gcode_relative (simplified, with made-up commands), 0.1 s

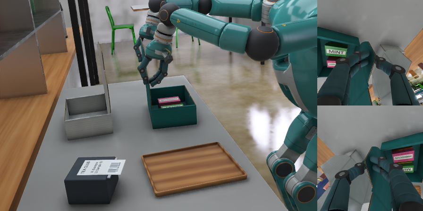R 669 -166 201, 34 18 -92, -91 33 -27, 4, tips 0 -11 146, 12 8 147, -12 13 147. L 669 157 200, 34 -18 -92, 90 33 27, 5, tips 0 12 146, 12 -10 147, -12 -11 147. Base. Camera 731 1331 550, -7 -93 -35, -99 10 -8

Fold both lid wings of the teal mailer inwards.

T1 G91 G1 X0.0 Y0.0 Z0.0 A0.0 B0.0 C0.0 S0.0
T1 M100 (thumb) 0.0 5.1 -2.8
T1 M100 (index) 0.0 -3.7 -1.9
T1 M100 (middle) 0.0 -5.1 -3.0
T2 G91 G1 X0.1 Y-0.1 Z0.4 A-0.5 B0.0 C0.4 S2.9
T2 M100 (index) 0.0 1.4 0.1
